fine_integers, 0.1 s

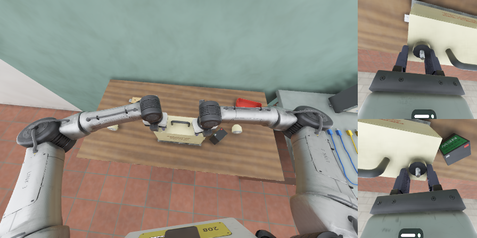R 388 -136 191, 0 0 -100, 12 -99 0, 40. L 435 65 190, 0 -1 -100, -22 -98 1, 40. Base. Head -7 66. Camera 218 -8 737, 40 -5 -91, -12 -99 0
38793,-13624,19071,31310,1964,-29,3991,43461,6547,19035,31164,-3451,1,3976,0,0,0,-1153,11507

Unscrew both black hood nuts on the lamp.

41728,-13155,19216,31334,1986,-18,3975,46309,6072,19179,31194,-3425,-6,3917,0,0,0,-1154,11505
